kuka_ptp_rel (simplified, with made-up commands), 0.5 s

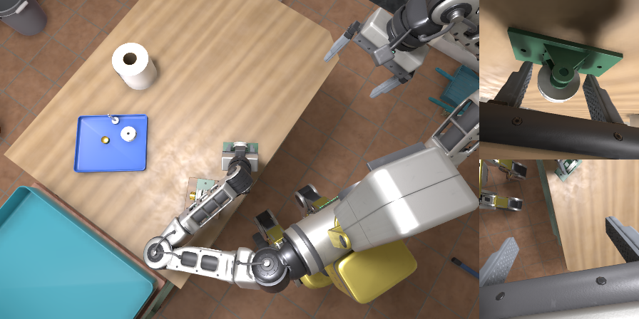R joints 160 30 -108 75 -28 106 -62, 321 -117 468, 10 29 -95, 88 41 22, 110. L joints 62 53 -73 138 -134 73 -130, 394 101 34, 52 -34 -79, 55 84 0, 64. Torso joints 416. Base. Camera 189 229 1026, 17 -10 -98, -51 -86 0

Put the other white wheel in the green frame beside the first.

L: PTP_REL {A1 4.18, A2 2.18, A3 4.73, A4 2.30, A5 7.74, A6 2.89, A7 2.26}
